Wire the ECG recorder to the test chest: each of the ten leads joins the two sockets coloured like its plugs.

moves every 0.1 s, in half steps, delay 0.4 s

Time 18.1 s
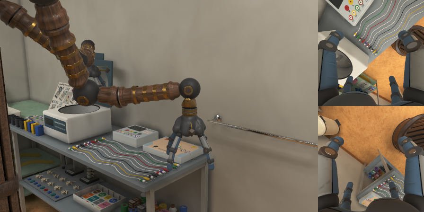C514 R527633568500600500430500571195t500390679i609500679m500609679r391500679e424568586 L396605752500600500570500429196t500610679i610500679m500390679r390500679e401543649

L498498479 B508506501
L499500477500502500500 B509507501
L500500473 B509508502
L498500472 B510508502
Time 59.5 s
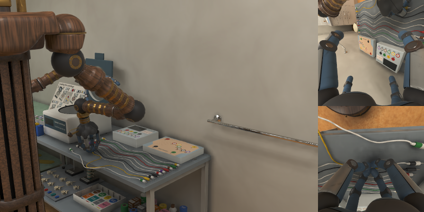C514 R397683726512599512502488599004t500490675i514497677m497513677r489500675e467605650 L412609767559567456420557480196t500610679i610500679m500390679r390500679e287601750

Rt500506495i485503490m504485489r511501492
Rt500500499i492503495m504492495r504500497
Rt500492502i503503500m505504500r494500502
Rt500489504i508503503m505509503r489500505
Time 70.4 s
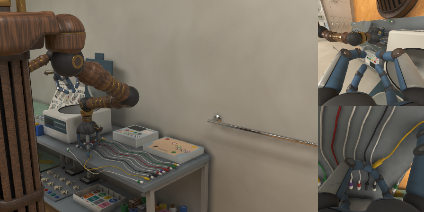C514 R390687741500600500401500483000t500492664i642500660m500508665r360500662e460591667 L360602780551570451415550483045t500532679i532500678m500468679r468500678e257586742

R501452498t500509492i496500503m500486489r496500497e509478509
R501432496e513470509
R500416497t500510491i497500502m500485487r496500497e515464510
R500410497e512462514
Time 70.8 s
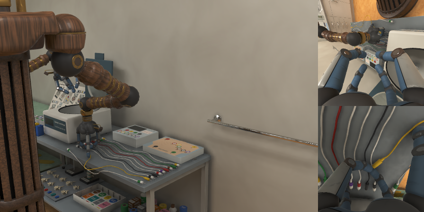C514 R390686741500600500401500483000t500492664i636500665m500508665r366500667e461589667 L360602780551570451415550483045t500532679i532500678m500468679r468500678e257586742

R500408497t500511490i497500502m500483486r499500499e512460514
R501408498e510458514
R501410498t500512489i497500502m500482484r501500500e508460513
R500418497497502500500e505462513
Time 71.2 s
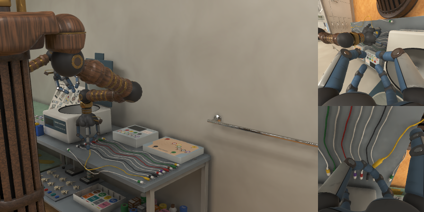C514 R390671741500600501401500483000t500492664i632500668m500508665r364500666e465582669 L360602780551570451415550483045t500532679i532500678m500468679r468500678e257586742

R500434497497510500500t500513489i497500502m500480483
R500454497500520500500
R500474497500534500500t500514487i497500502m500479481r495500497
R500490497500550500500
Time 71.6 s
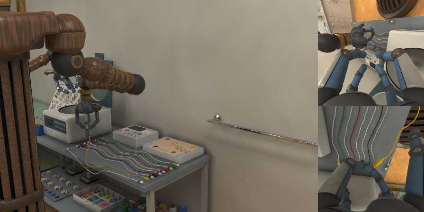C514 R390651741500600501401500483000t500493664i630500670m500508664r368500669e468573671 L360602780551570451415550483045t500532679i532500678m500468679r468500678e257586742

R500498497500562500500t500515487i497500501m500478480r497500497e490514500
R501500498500566500500t500515486m500477479r500500499
R501500498498568499500t500516485i498500501m500476478r503500502 L501498496
R501500496498568499500i498500501r508500505e487520501 L502498494
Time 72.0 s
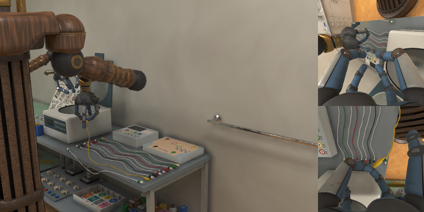C514 R390642741500600500400500504000t500493664i627500672m500508664r368500669e469573671 L360602780551570451415550483045t500532679i532500678m500468679r468500678e257586742

R501498496500568500500t500517485m500475477r508500505 L509498487
R502498494502566501500 L517498475
R512498484500558503500t500518483i498500501m500474475r504500502e509520484 L536500457
R526498470499546504500i497500502m500473474r504500502 L553500435
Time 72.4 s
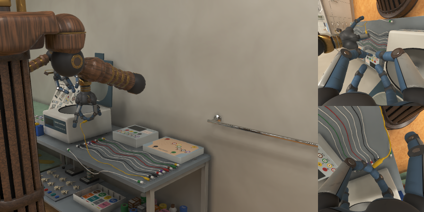C514 R390643741500600499415500552000t500493664i624500673m500508664r368500669e467577670 L360602780551570451415550483045t500532679i532500678m500468679r468500678e257586742

R547496447500536510500i497500502m500473473r504500502 L571502416e518524498
R566496427502530514500t500519482i497500502m500472473r505500502 L586502399e525524503
R579496416501526516500t500519481i497500501m500472471r504500502 L589502394e531526505
R581496413501522516500 L583502399e536526508
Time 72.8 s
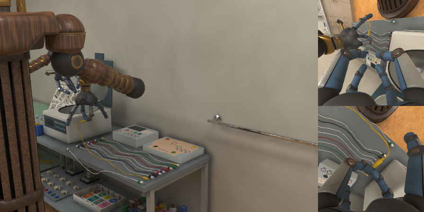C514 R392642739498600500448499585000t500493664i622500674m500508665r376500673e470582665 L365602774551571451415550483045t500532679i532500678m500468679r468500678e258590741

R578498413501520516500t500520481i498500501m500471471r503500501 L574502408e539524510
R574498415500520514500 L571502413e542522513
R573496417500520514500 L570502415e546518515
R574498420500520514500 L570502417e551516518
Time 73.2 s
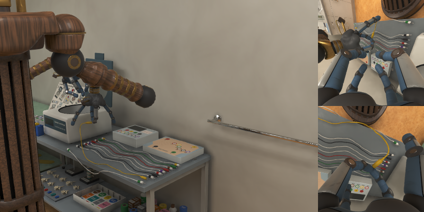C514 R407642724488599503469493595000t500493664i618500676m500508665r381500676e486592642 L384603753551571451415550483045t500532679i532500678m500468679r468500678e264594742

R574500420500520514500 L570504417e555516519
R574498420500520514500 L569504416e558514521
R572498419500520514500e506524370 L569502416e563512522
R571498420500520514500e520488370 L568502418e570510522
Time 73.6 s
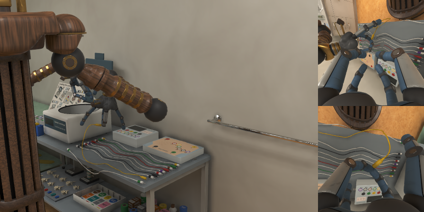C514 R423641706478597508486489598000t500493664i617500677m500508665r384500677e496601614 L400604734551571451415550483045t500532679i532500678m500468679r468500678e274598746

R571498420500518514500e542442368 L569502419e575510521
R575498418501520516500e550410364 L571502416e584508520
R581498413500522517500e544390355 L575504411e594508520
R584498408500522517500e520398353 L577504408e603508514
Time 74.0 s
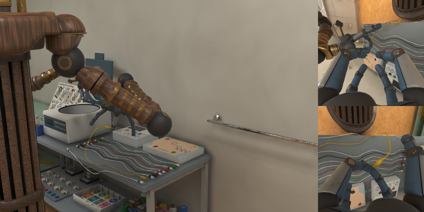C514 R439641689468594514503487599000t500493664i617500677m500508665r384500676e499605584 L415605716551571451415549483045t500532679i532500678m500468679r468500678e288600751

R587498405502522518500e482442355 L580502404e611506509
R587498405502524518500e452482363 L581502403e617506504
R588496403502526518500e438496376 L583504402e624504497
R589496401502526518500e433496390 L587504400e630502486
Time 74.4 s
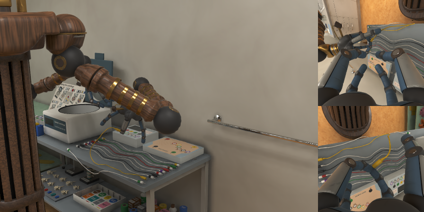C514 R455640672461590520521487597000t500493664i617500677m500508665r384500676e506584552 L432606698551571451415549483045t500532679i532500678m500468679r468500678e308601756

R590498400502526518500e433498404 L588504396e631500477
R590498400502526518500e436498421 L588504396e630496469
R589498401500526517500e444496436 L587504397e626494459
R583496407500524517500e456496452 L587504400e621492453
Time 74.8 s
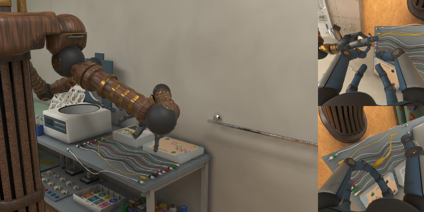C514 R475639651453583531541490591000t500493664i617500677m500508665r384500676e493582523 L450607676550571451414549484045t500532679i532500678m500468679r468500678e336601755

R574496415501522516500e465496466 L585508403e610490448
R557498437499518512500 L578514413e594494446
R536498457500512507500 L569526423e575500445
R518498478 L560542435e556510449
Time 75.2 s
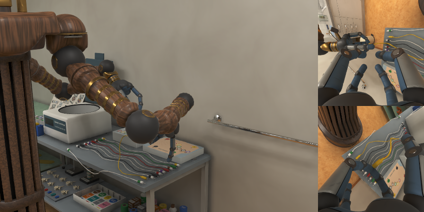C514 R495639629449575542559495580000t500493664i617500677m500508665r384500676e479582507 L470608653550571451414549484045t500532679i532500678m500468679r468500678e365599747

R506496492499502502500 L554554445e543516449
L549560454e533518453
R497498500498500499500 L546560459e527518455
L537554465e522514462
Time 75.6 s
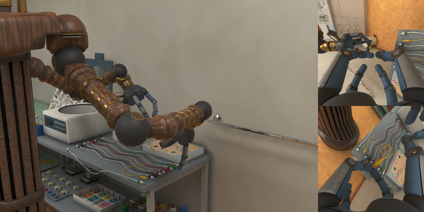C514 R507639616448570549569500573000t500493664i617500677m500508665r384500676e475581503 L487613634550571451414549484045t500532679i532500678m500468679r468500678e383598736

L527544472
L518526485
L508510496
L502502501
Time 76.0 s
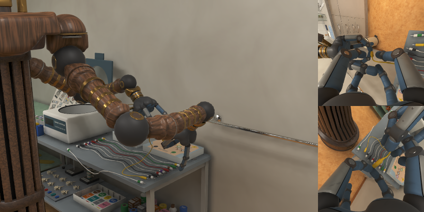C514 R507639616448571549569501572000t500493664i617500677m500508665r384500676e475581503 L498626623550571451414549484045t500532679i532500678m500468679r468500678e389602726

hold
hold
hold
hold
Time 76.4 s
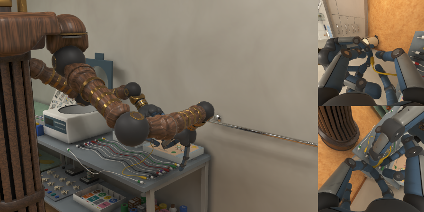C514 R507639616448571548569501572000t500493664i617500677m500508665r384500676e475581503 L502631620551571451415549483045t500532679i532500678m500468679r468500678e391603724

hold
R494498501 L495498504
L494498505
R494498501
hold
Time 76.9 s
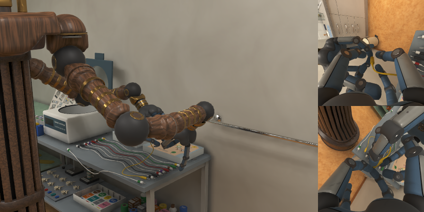C514 R507639616448571548569501572000t500493664i617500677m500508665r384500676e475581503 L502631620551571451415550483045t500532679i532500678m500468679r468500678e390603724

hold
Lt500499500i499500500m500501500r501500500
L496500499t500495500i496500500m500504500r504500500
hold
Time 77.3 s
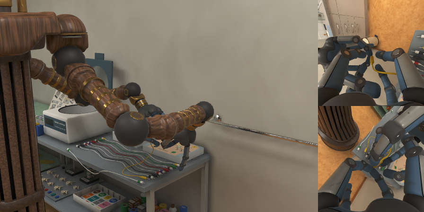C514 R507639616448571548569501572000t500493664i617500677m500508665r384500676e475581503 L502631621551571451415550483045t500532679i532500678m500468679r468500678e390603724

L493502500501500498500t500495500i496500500m500505500r504500500
Lt500496500i496500500m500505500r504500500
Lt500496500i496500500m500505500r504500500
Lt500495500i495500500m500505500r505500500
Lt500496500i495500500m500505500r505500500
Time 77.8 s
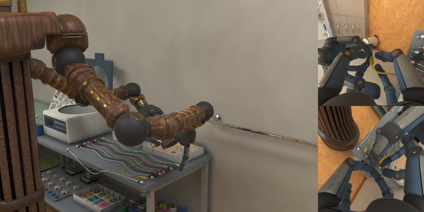C514 R507639616448571548569501572000t500493664i617500677m500508665r384500676e475581503 L502632621551571451415550483037t500527679i529500679m500471679r471500679e390603724

Lt500495500i495500500m500505500r505500500
Lt500495500i495500500m500505500r505500500
Lt500495500i495500500m500505500r505500500
Lt500495500i495500500m500505500r505500500
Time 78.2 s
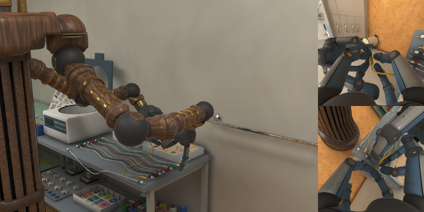C514 R507639616448571548569501572000t500493664i617500677m500508665r384500676e475581503 L501632621551571451415550483025t500522679i524500679m500477679r476500679e389604724

Lt500495500i495500500m500506500r505500500
Lt500501500i495500500m500506500r505500500
Lt500501499i494500499m500501499
Lt500498499i499500499m500503498r502500499
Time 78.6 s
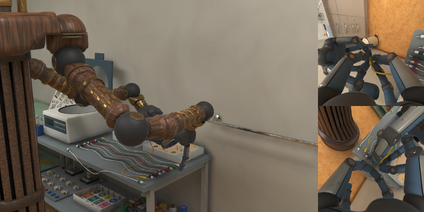C514 R507639616448571548569501572000t500493664i617500677m500508665r384500676e475581503 L501632621551571451415550483014t500516679i518500679m500483679r482500679e389604724

Lt500483491i480500487m500522486r522500486
Lt500470481i462500470m500541469r540500469
Lt500463470i451500453m500551452r550500452
Lt500464471i452500455r549500453
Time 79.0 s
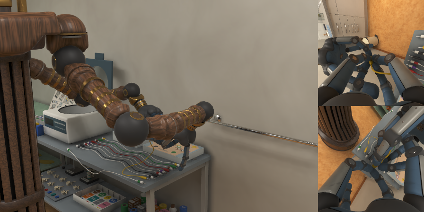C514 R507639616448571548569501572000t500493664i617500677m500508665r384500676e475581503 L501632621551571451415550483011t500516679i514500680m500485680r485500680e389603724

Rt500515486i499500500m500477479 Lt500469476i458500463m499545461r544500461
Rt500505496m500491494 Lt500474482i464500472m499539470r538500470
Rt500499500i501500500m500501500 Li465500472
Rt500498500i501500500m500502500
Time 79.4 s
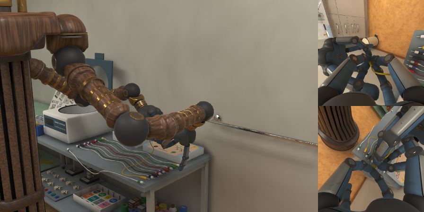C514 R507638616448571549569501572000t500493664i617500677m500508665r384500676e475581503 L501632621551571451415550483005t500512678i512500678m501487679r487500678e389604724

Rt500498500m500503500
Rt500497500m500503500
Rt500495499i507500497m500506499r493500497
Rt500494499i517500491m500507499r482500490
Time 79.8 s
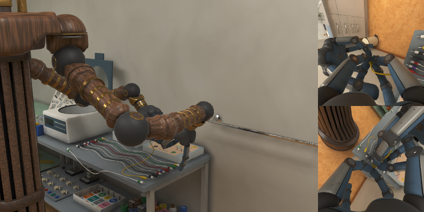C514 R507639616448571548569501572000t500492664i617500677m500508664r384500676e475581503 L501632621551571451415550483006t500512678i512500678m501487679r487500679e389604724

Ri521500487m500505499r480500488
Ri516500488r481500487
Ri510500492r487500490
Rt500500499i509500493r492500494
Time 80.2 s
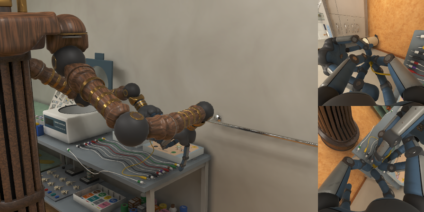C514 R507639616448571548569501572008t500486664i625500673m500514663r376500673e475581503 L501632621551571451415550483006t500512678i512500678m501487679r487500679e389604724

Ri510500492r495500496
R498500499i509500492
R500502497i509500491 Lt500471479i460500467m498543465r542499465
R506504492i510500491 Lt500468476i456500462m498547459r546499459
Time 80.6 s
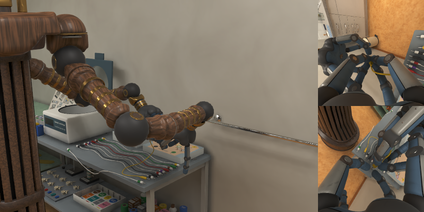C514 R507639616448571548569501572012t500484663i638500665m500516663r357500660e475581503 L501632621551571451415550483006t500512678i512500678m501487679r487500679e389603724

R513506485i511500490 L493500503t500465472i453500456m498550453r549500453
R522496476i507500493 L482500515t500469477i458500464m498545461r545500461
R529482469i499500500 L470498528500498500500t500474482i464500472m498539469r539500469
R534472463i497500503 L458498549499494502500i465500472m498539470r538499470e458510532
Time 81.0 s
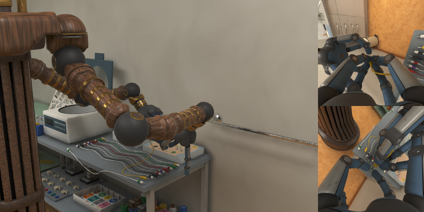C514 R508640615449571548569501572012t500484663i643500660m500516663r355500658e475581503 L501632621551571452415550483006t500512678i512500678m500487679r487500678e390603724

R531470463500500497500 L452500569499490504500t500473481i463500470m498541467r540499467e448510539
R507480480494498491500 L454502590499484512500e445510540
R477496501485496482500 L459504603500476517500t500469477i458500464m498545461r544500461e447506536
R439512523476492471500 L463504616501468520500t500466474i455500459m498549456r548500456e450502536
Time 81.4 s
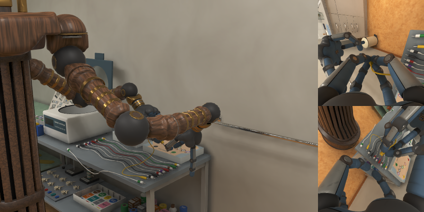C514 R514637609448571549569500572012t500484663i647500656m500516663r355500658e476579502 L496632627552571452415550481006t500512678i512500678m500487679r486500679e383606728

R409522539468488463500 L464504624499466522500t500465472i453500456m498550453r549500453e451498534
R391530551462488456500 L464504631499464522500e453494535
R384536553461486451500 L463504636501462523500e457490533
R392550549466486454500 L463506640502460526500e461486531
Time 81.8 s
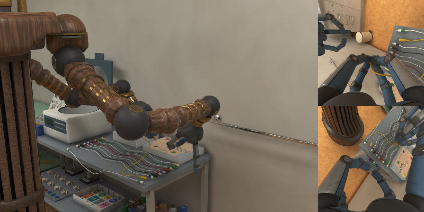C514 R511637608457581539567499575012t500485663i647500657m500516663r355500658e476573499 L487633649552576461415541466006t500512678i512500678m500487679r487500678e369608737

R408566540470490462500 L463504643500458527500e465482532
R436582528480494473500 L462504644502458526500e467480533
R465588515489496485500 L462506644502460526500e471478531
R484588506 L461506642499460526500e475474529
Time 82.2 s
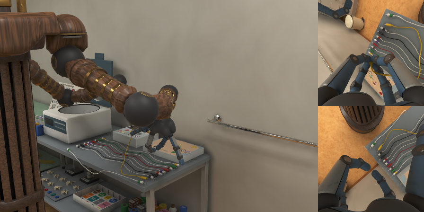C514 R488646618486599511558499581012t500484663i646500657m500516663r355500658e488565508 L479635679548584474422527443005t500512678i512500678m500487679r487500678e358608744

R493584500 L460502643500458524500e479470529
R498568499 L462504644502458526500e485470528
R497546500 L462506647502458526500e492468526
R498526499 L462506644502460526500e497464525
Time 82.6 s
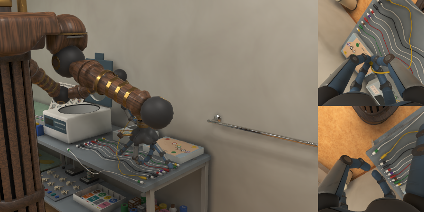C514 R479666622499600500556501583012t500484663i646500657m500516663r355500658e495575521 L471637710537592486439513421005t500512678i512500678m500487679r487500678e350604750

R497510500 L462504644500460524500t500468476i457500462m497547459r547499458e502460526
L463504640500460524500t500466473i454500457m497550454r549499453e508460523
L465504637501460523500t500468475i457500461m497547458r547499457e515458520
R498498499 L468510619502466521500t500465472i453500456m500550453r549500454e518464515
